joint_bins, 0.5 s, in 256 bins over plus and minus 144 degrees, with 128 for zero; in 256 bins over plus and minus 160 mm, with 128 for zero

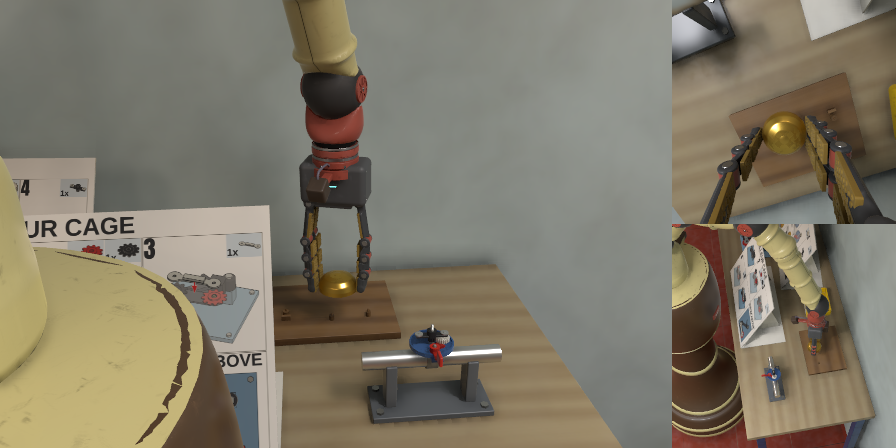R joints 0 37 36 81 1 25 -10, 619 4 91, 1 0 -100, -17 99 0, 56. Torso joints 411. Camera -101 -314 516, 84 37 -40, 40 -92 -2

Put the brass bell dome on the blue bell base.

136 119 130 136 128 126 91 97 128
